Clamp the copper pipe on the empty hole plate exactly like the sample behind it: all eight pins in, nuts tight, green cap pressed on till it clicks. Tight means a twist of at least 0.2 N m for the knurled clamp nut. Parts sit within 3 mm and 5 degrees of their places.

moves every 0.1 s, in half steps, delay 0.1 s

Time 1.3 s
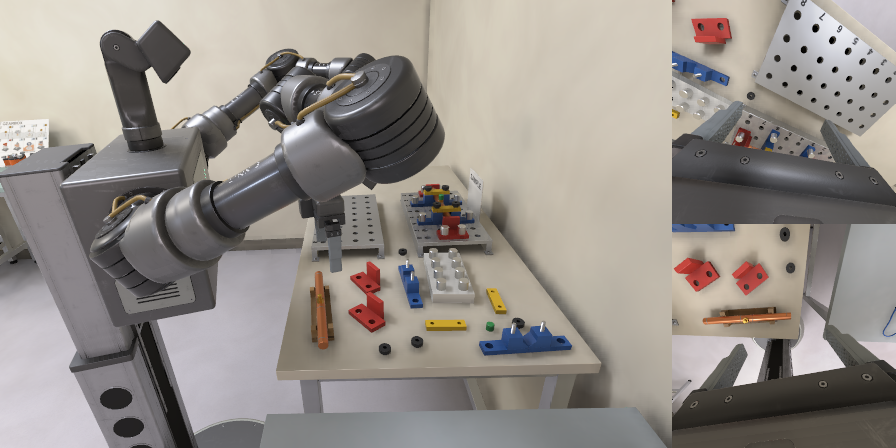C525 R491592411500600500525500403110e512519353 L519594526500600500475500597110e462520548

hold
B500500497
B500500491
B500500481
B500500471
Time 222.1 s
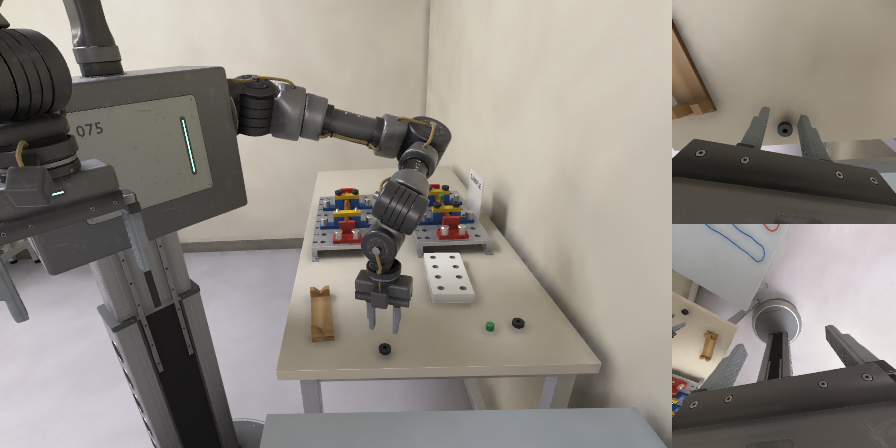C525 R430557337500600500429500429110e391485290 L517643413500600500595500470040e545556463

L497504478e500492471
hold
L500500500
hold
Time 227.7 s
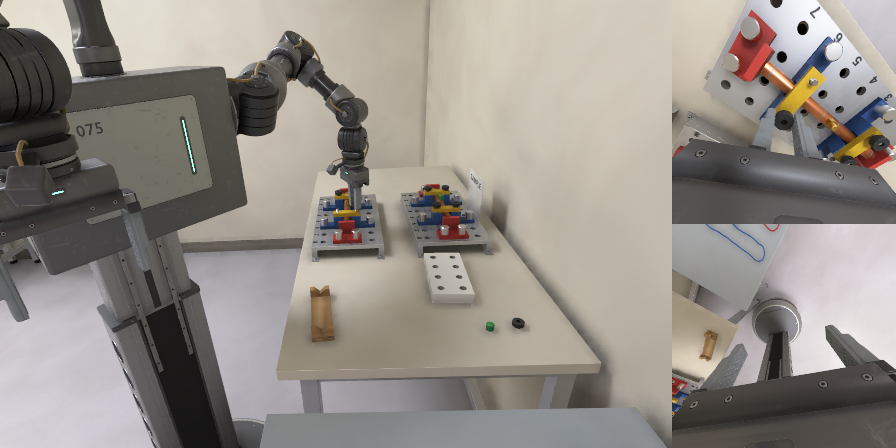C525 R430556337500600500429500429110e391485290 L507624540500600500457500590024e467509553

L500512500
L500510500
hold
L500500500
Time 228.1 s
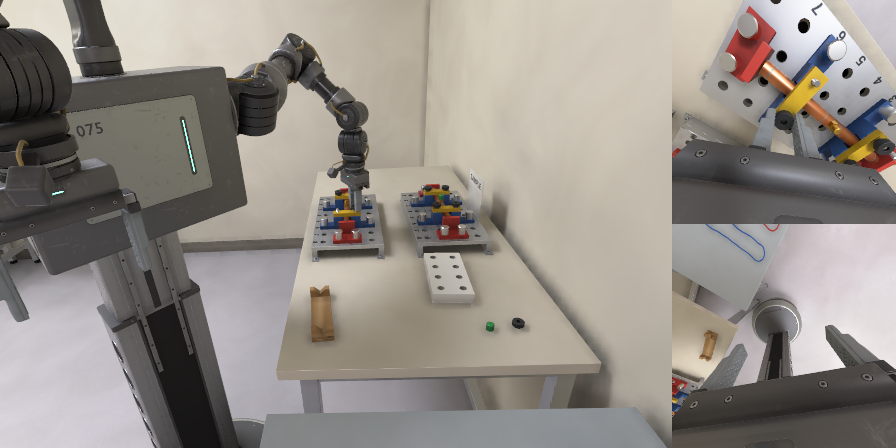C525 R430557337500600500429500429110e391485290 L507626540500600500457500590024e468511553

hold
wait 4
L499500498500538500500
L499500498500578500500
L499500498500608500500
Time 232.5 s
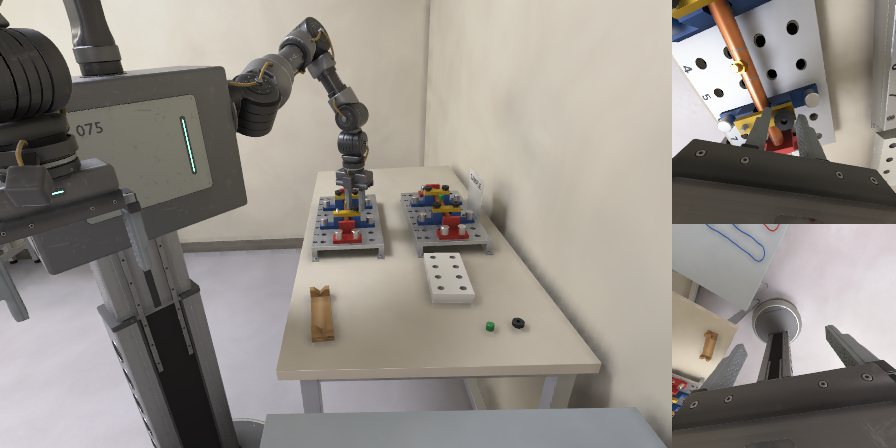C525 R430556337500600500429500429110e391485290 L507626540500600500590500456034e479501549

L500498500500376500500
L500500500500378500500
L500500500500378500500e484518508
L500500500500380500500
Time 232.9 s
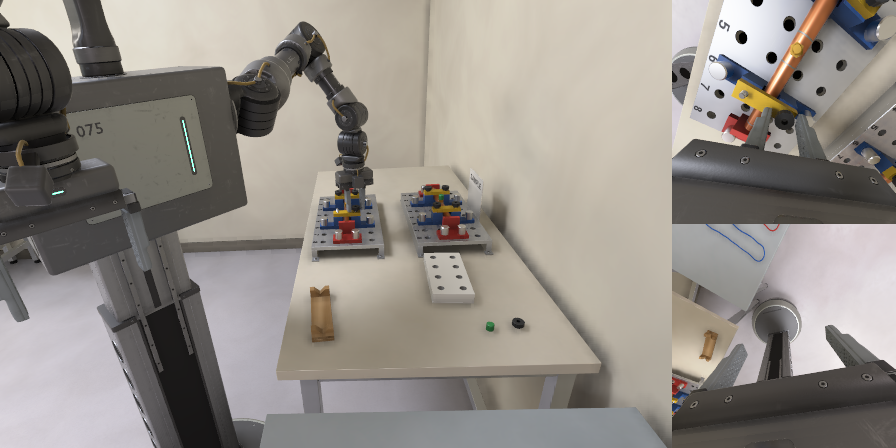C525 R430557337500600500429500429110e391485290 L507626540501600500595499531034e475504550

L500500500500378500500
L499500498500376500500e481518508
L499500498500380500500
L500500500498388501500
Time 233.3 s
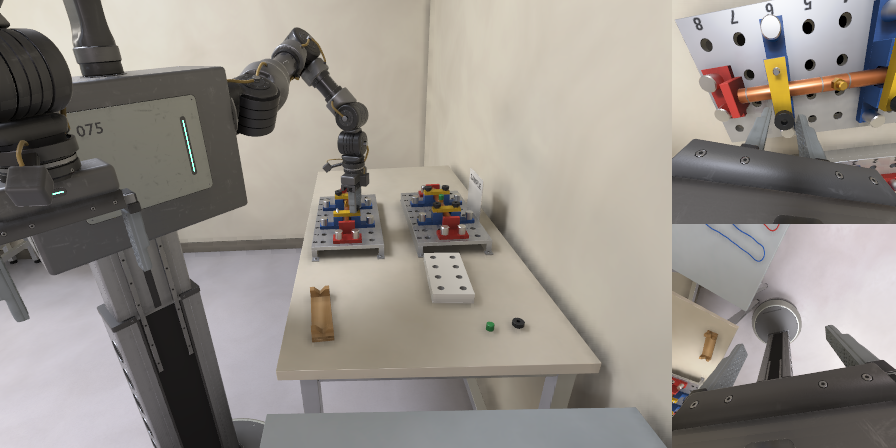C525 R430557337500600500429500429110e391485290 L507626539501600500528499596034e471507552

L500500500498406501500
L500500500500440500500
hold
L500498500500496500500
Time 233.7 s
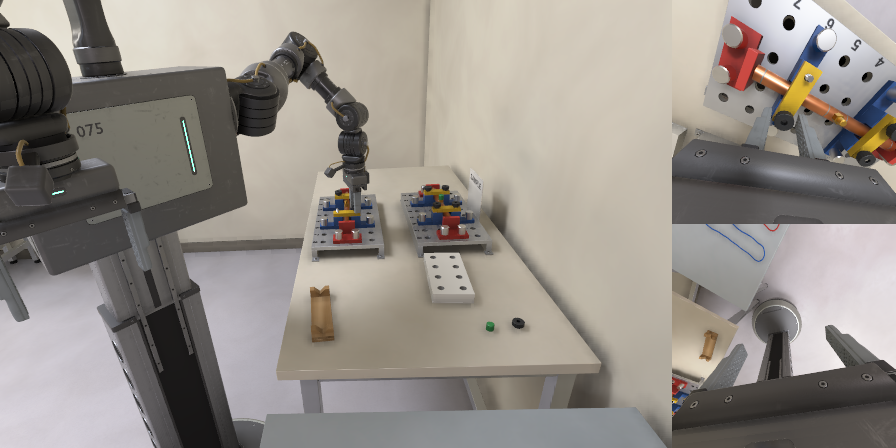C525 R430556337500600500429500429110e391485290 L507626540500600500473500596034e469510553

hold
hold
L500500500500540500466e500500500
L500500500500580500500
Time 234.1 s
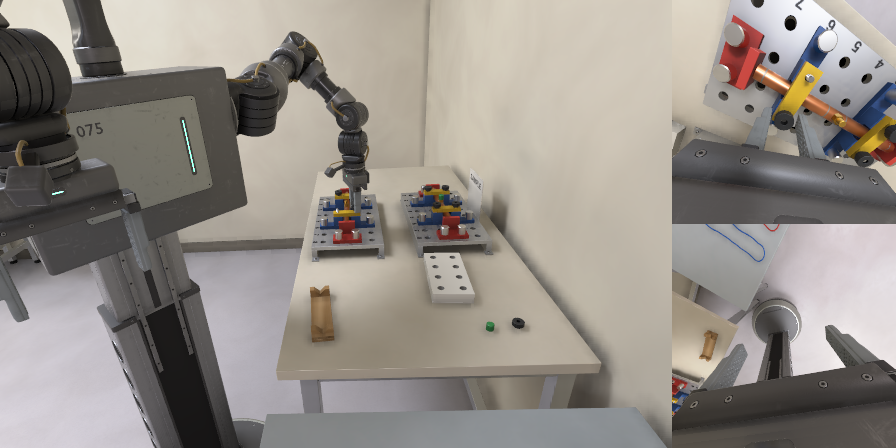C525 R430557337500600500429500429110e391485290 L507626540500600500474500597034e469510553

L500500500500608500500
L499500498500620500500
L499500498500624500500
L499500498500628500500e517486493
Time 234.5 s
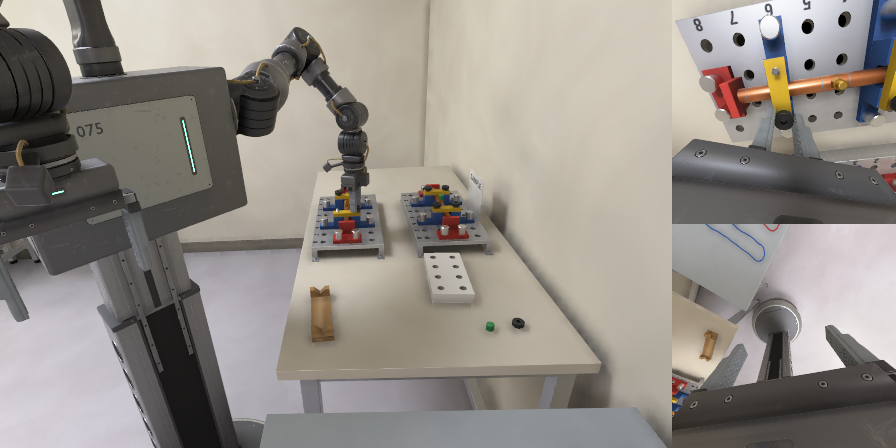C525 R430556337500600500429500429110e391485290 L508626540500600500549500587024e471507552

L499500498500626500500
L499500498500626500500
L499500498500628500500e521490491
L499500498500628500500
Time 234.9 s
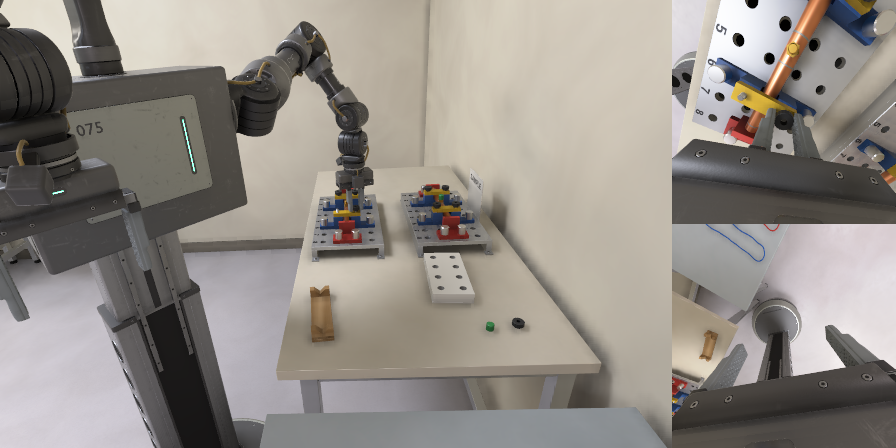C525 R430556337500600500429500429110e391485290 L508626540500600500596500527024e475504550

L499500498500628500500
L499500498500628500500e522490490
L499500498500626500500
L499500498500624500500
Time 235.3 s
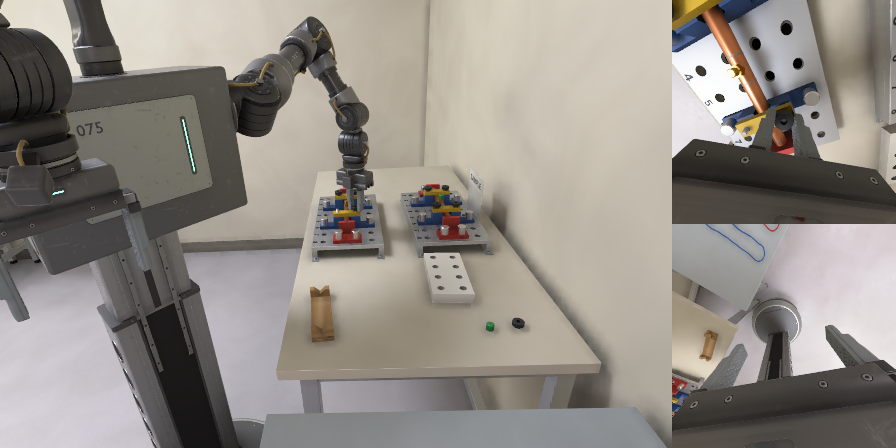C525 R430556337500600500429500429110e391485290 L508626540500600500574500432024e480501548

L497500499500626500500e518490491
L497500499500626500500
L497500499500628500500
L497500499500628500500e519492490
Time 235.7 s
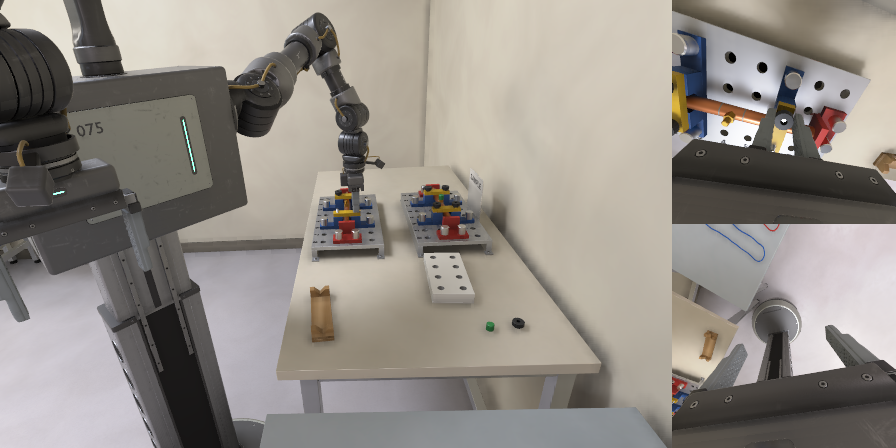C525 R430557337500600500429500429110e391485290 L508626540500600500494500400024e484499546

L497500499500628500500
L497500499500628500500
L497500499500628500500e519494490
L497500499500624500500
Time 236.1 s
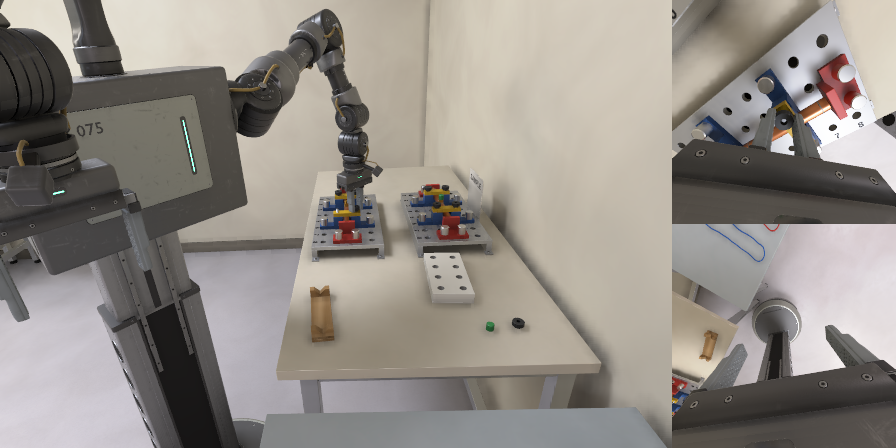C525 R430556337500600500429500429110e391485290 L508626539500600500418500443024e488497544

L498500501500608500500
L498500501500584500515
L498500501500520500510e500502500
L498500501500458500500
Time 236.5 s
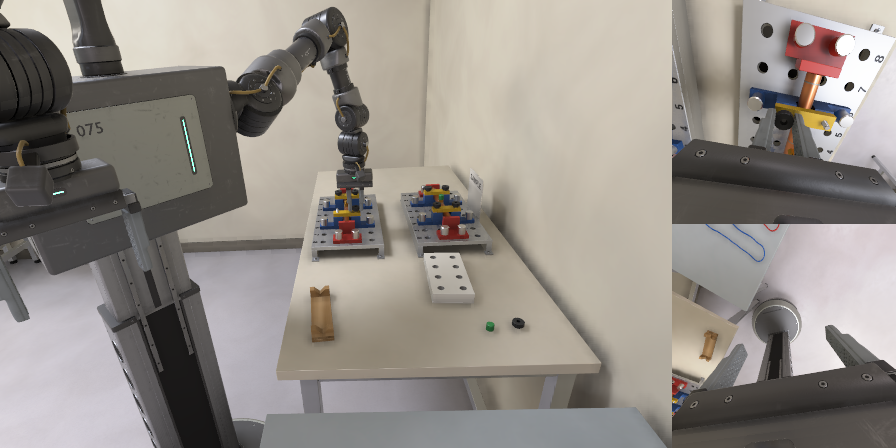C525 R430557337500600500429500429110e391485290 L507626540500600500400500508029e492496542

L500500500500410500500
L500500500500388500500e485510510
L502500499500378500500
L500500500500378500500e477510513
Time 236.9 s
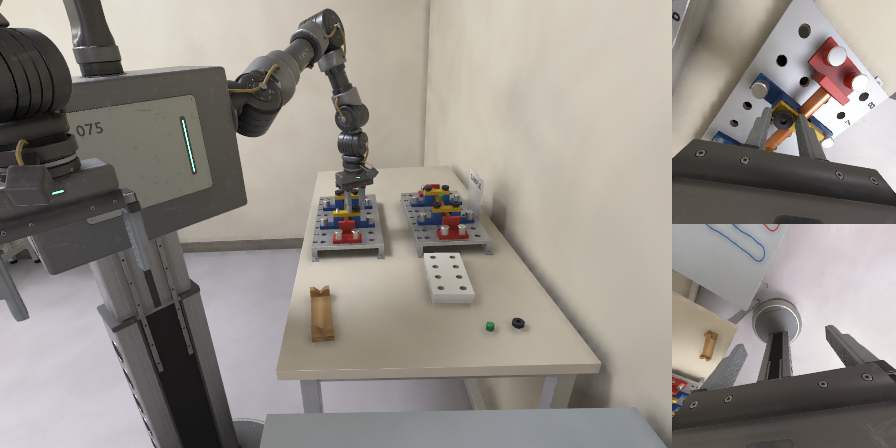C525 R430556337500600500429500429110e391485290 L507626540500600500416500446034e489497543

L498500501500378500500
L500498500500378500500
L500498500500376500500e479510512
L500500500500378500500
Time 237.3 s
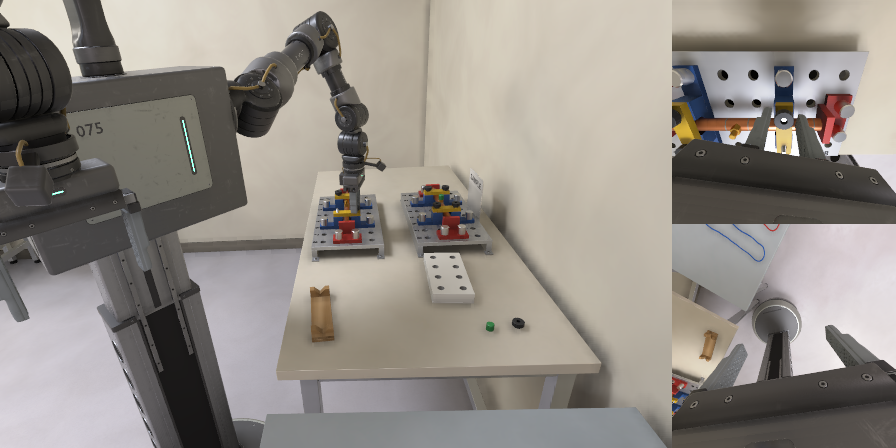C525 R430556337500600500429500429110e391485290 L507626540500600499486499401034e485498545

L500500500500376500500
L500500500501376502500e481512510
L500500500501378502500
L500500500500378500500
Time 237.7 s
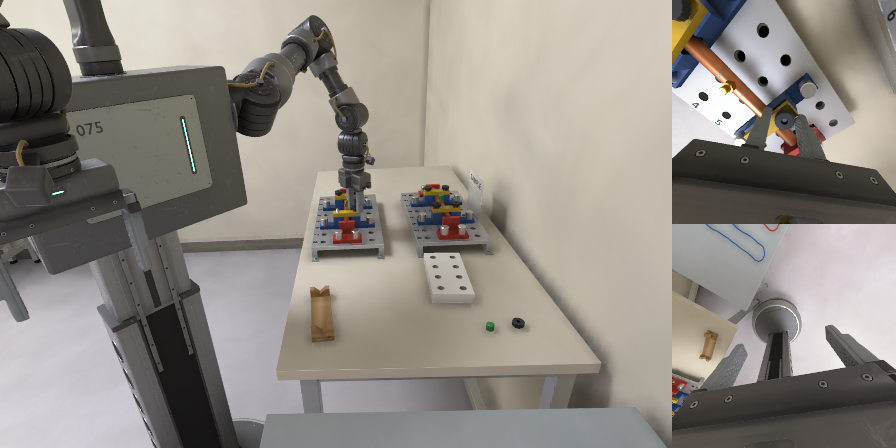C525 R430557337500600500429500429110e391485290 L507626540500600500567500426034e481500548

L500500500500378500500
L500500500500376500500e478514510
L500500500500380500500
L500500500500378500500
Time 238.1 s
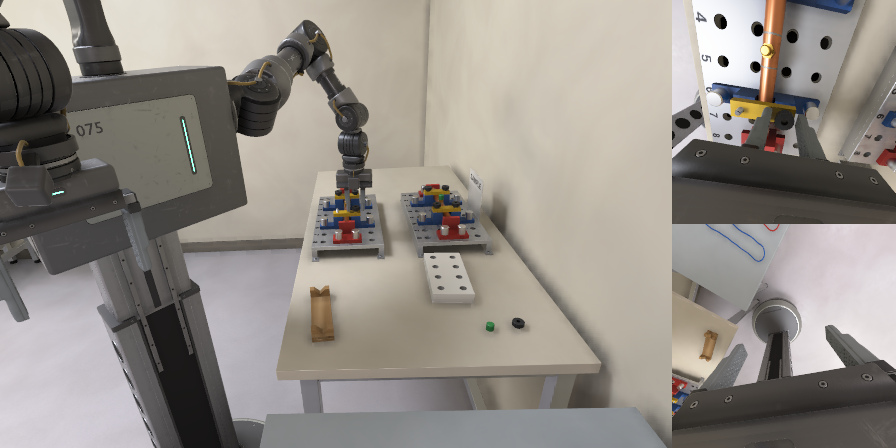C525 R430557337500600500429500429110e391485290 L507626540500600500600500503034e477503550

L499498498500376500500e481516508
L500500500500378500500
L500500500500378500500
L500500500500378500500e486518507
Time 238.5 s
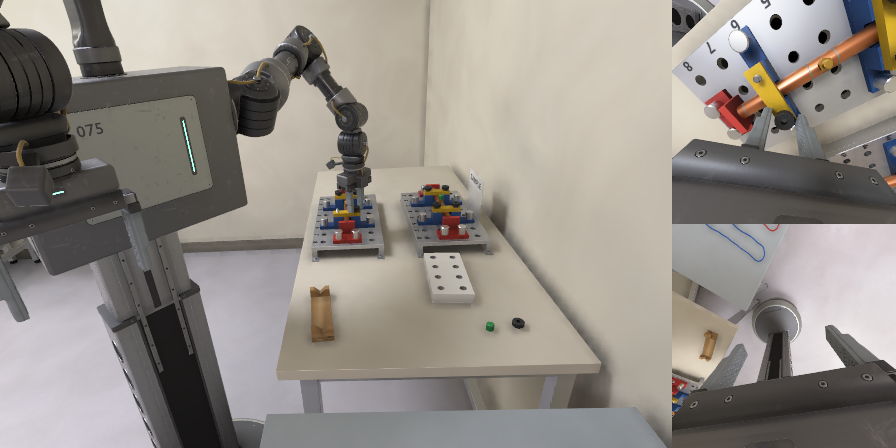C525 R430557337500600500429500429110e391485290 L507626540501600500563500577034e473506551

L499500498500388500500
L500500500500404500500
L498500501500440500500
hold
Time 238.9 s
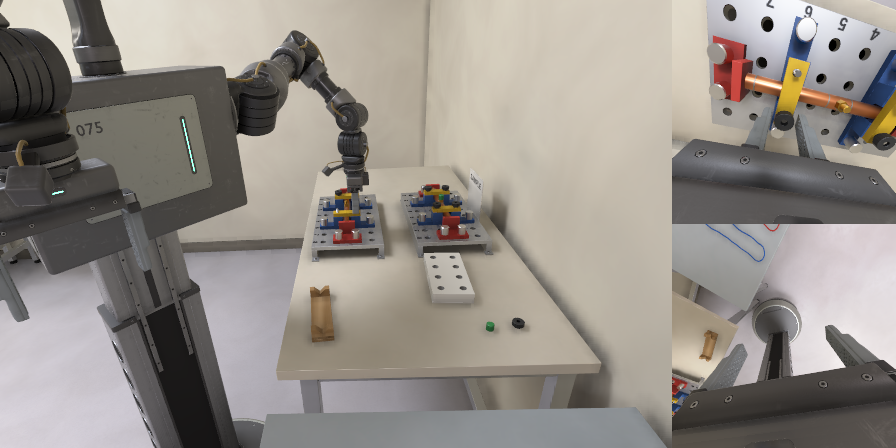C525 R430556337500600500429500429110e391485290 L507626540501600500494500600034e470509553

hold
hold
L500500500500540500466
L500500500500580500500e509492496
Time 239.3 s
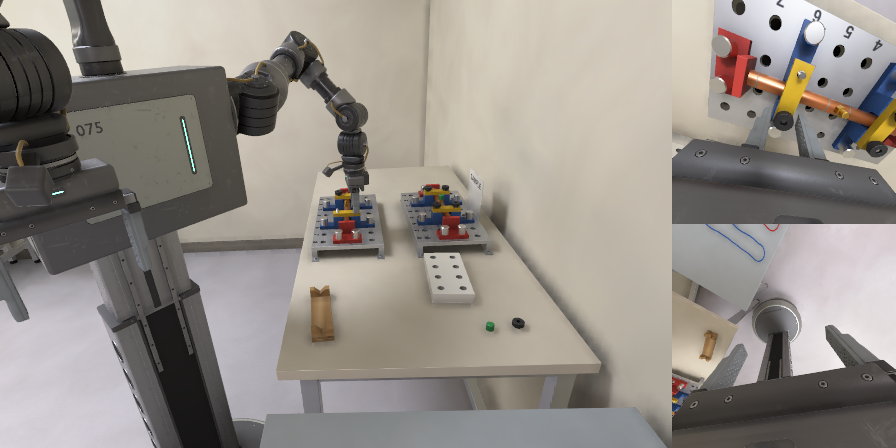C525 R430557337500600500429500429110e391485290 L507626540501600500492500600034e469509553

L500500500501608502500
L500500500500618500500
L500500500500626500500e519488492
L501500497500628500500
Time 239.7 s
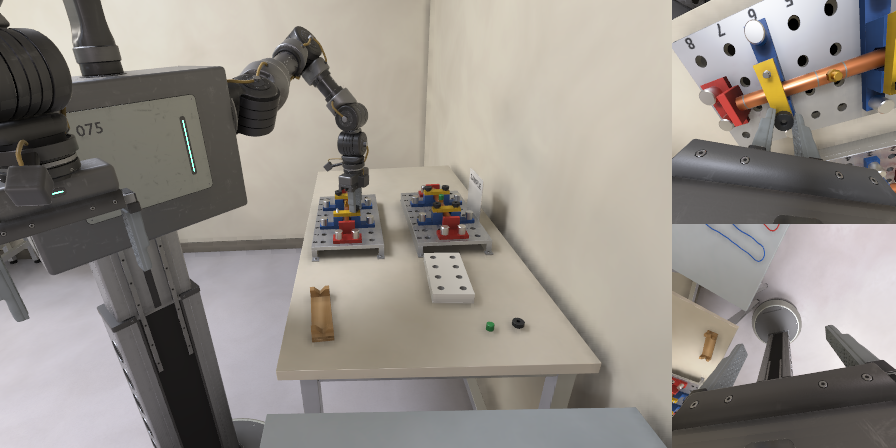C525 R430556337500600500429500429110e391485290 L507627540501600500563500578024e472507552

L499500498501628502500
L499500498501626502500e521486491
L499500498500628500500
L499500498500628500500
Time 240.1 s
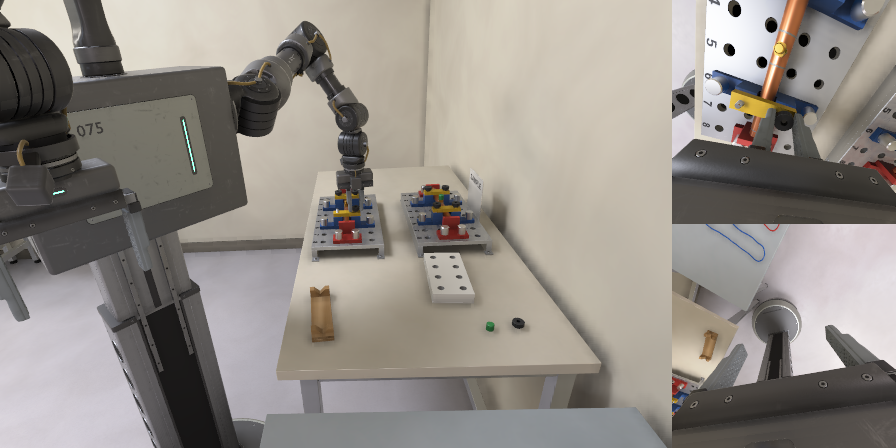C525 R430557337500600500429500429110e391485290 L508627540500600500600500498024e476504550

L499500498500626500500e521488491
L499500498500628500500
L499500498500626500500
L497500499500628500500e519488490
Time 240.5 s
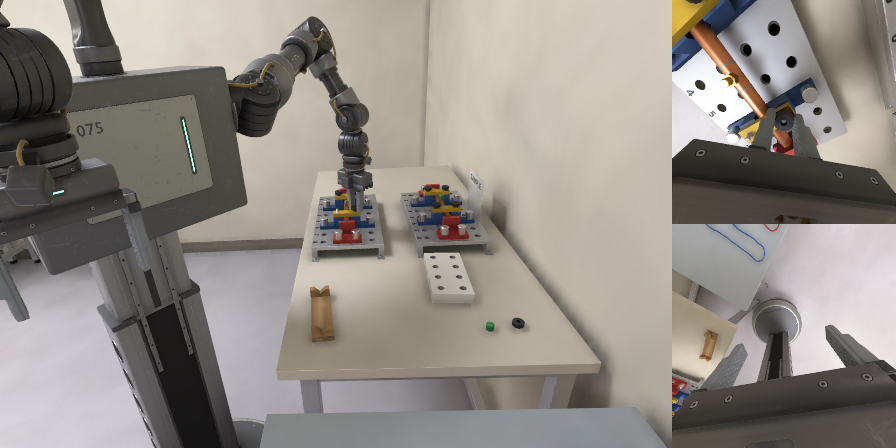C525 R430556337500600500429500429110e391485290 L508627540500600500561500421024e480501548

L497500499500626500500
L497500499500626500500e518492491
L497500499500628500500
L497500499500626500500
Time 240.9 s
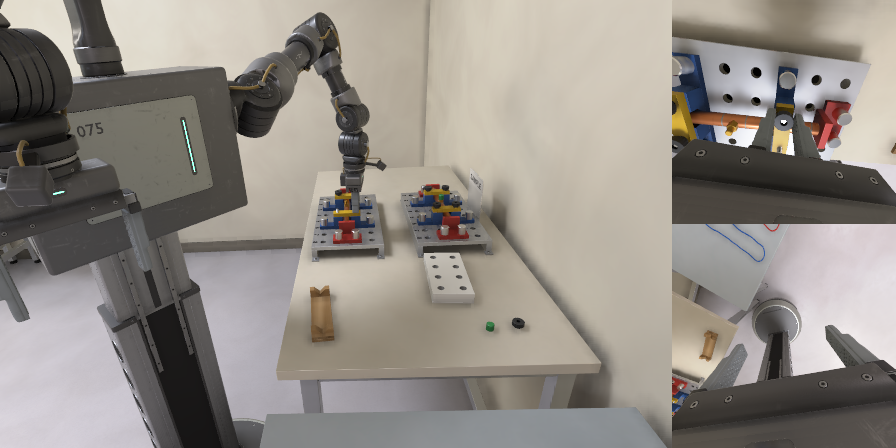C525 R430557337500600500429500429110e391485290 L508627540500600500476500403024e485499546

L497500499500626500500e518492491
L497500499500624500500
L498500501500612500500
L498500501500584500515
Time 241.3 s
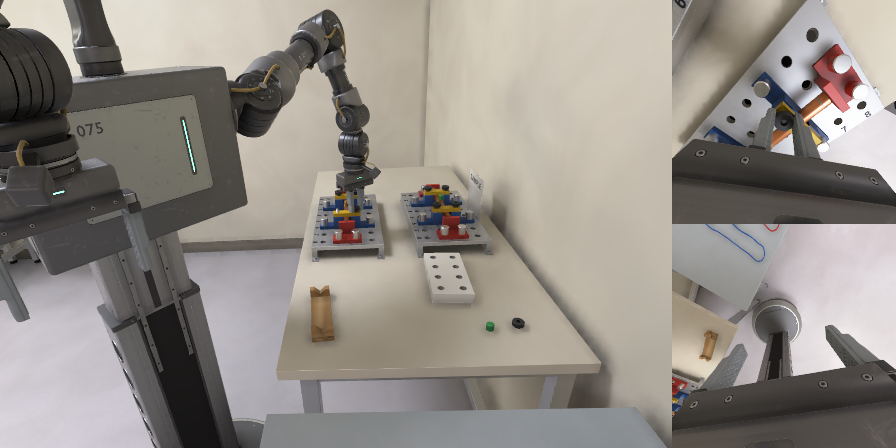C525 R430557337500600500429500429110e391485290 L508627539500600500415500447024e489497544

L498500501500520500510
L498500501500456500500e486502507
L500498500502408499500
L498498501502384499500
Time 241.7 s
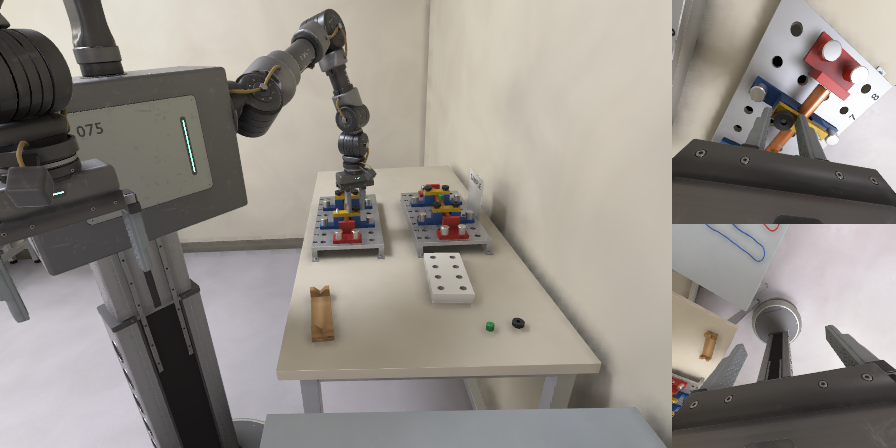C525 R430557337500600500429500429110e391485290 L507627539500600500409499458034e490497543

L500500500500376500500e477506513
L500500500500378500500
L500500500500376500500
L500500500500376500500e479510512
